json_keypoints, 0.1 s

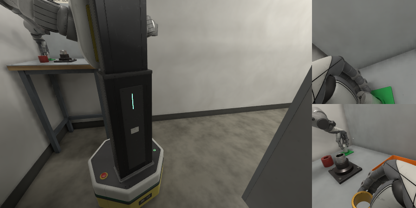R 499 21 969, -12 69 -72, 99 17 0, 33, tips 15 27 134, 26 75 135, 7 77 135, -11 47 60. L 852 355 936, 0 0 -100, -100 2 0, 25, tips 15 -28 134, 25 -69 136, 6 -70 135, -11 -66 131. Base. Camera -693 218 1022, 74 -51 -43, -56 -83 1
{"right": {"points": [512.6, -61.0, 1055.1, 472.8, 17.0, 968.9, 524.8, 25.8, 969.0], "thumb": [14.7, 26.8, 133.5], "index": [26.0, 74.5, 134.7], "middle": [7.4, 77.0, 135.0], "ring": [-10.8, 46.8, 60.4]}, "left": {"points": [852.3, 354.7, 1055.9, 829.4, 355.1, 936.0, 874.4, 354.3, 935.8], "thumb": [14.9, -28.2, 134.1], "index": [25.0, -69.1, 135.6], "middle": [6.2, -69.7, 134.9], "ring": [-11.1, -66.4, 131.3]}, "base": [0.0, 0.0, 0.000]}

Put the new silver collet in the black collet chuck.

{"right": {"points": [512.5, -60.7, 1055.5, 480.0, 18.5, 969.3, 517.4, 24.9, 969.5], "thumb": [16.7, 62.8, 119.5], "index": [23.8, 58.7, 129.9], "middle": [5.7, 57.1, 127.2], "ring": [-10.8, 46.9, 60.4]}, "left": {"points": [852.5, 355.6, 1059.7, 838.2, 355.9, 939.7, 866.1, 355.3, 939.6], "thumb": [19.9, -68.1, 117.1], "index": [22.0, -49.1, 127.6], "middle": [6.2, -59.7, 130.9], "ring": [-11.1, -64.2, 131.2]}, "base": [0.1, 0.2, 0.000]}
